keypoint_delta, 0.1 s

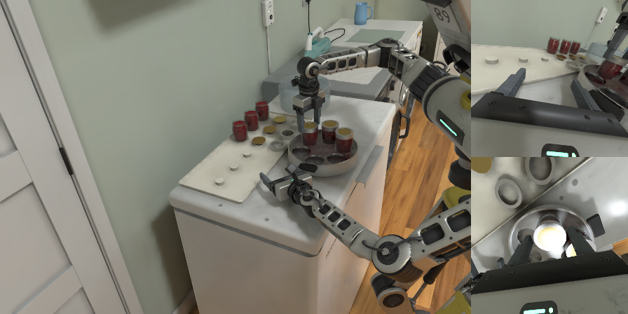R 189 670 1216, 0 100 0, 78 0 62, 70. L 57 722 1022, -40 9 91, 92 0 40, 90. Base. Camera 1619, -6 54 84, 99 10 0

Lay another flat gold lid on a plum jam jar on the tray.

R501491500499500499498500501 L500500500500500500500500500 B500500500
